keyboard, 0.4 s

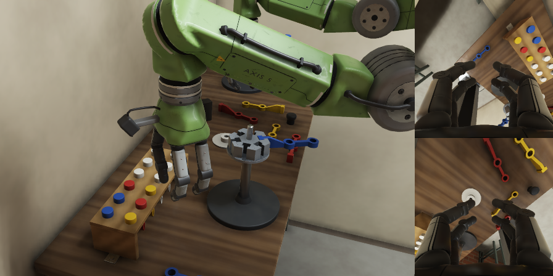R 111 480 1079, 1 100 -1, 92 0 38, 29, tips 18 -23 147, 18 23 147, -18 23 147, -18 -23 147. L -31 410 533, 0 100 0, -46 0 89, 30, tips 18 23 146, 18 -23 147, -18 -23 147, -18 23 147. Base. Camera 647, 2 52 85, 100 -3 0

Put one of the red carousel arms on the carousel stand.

R> d7 f80 w83 q26 L> w1 x1
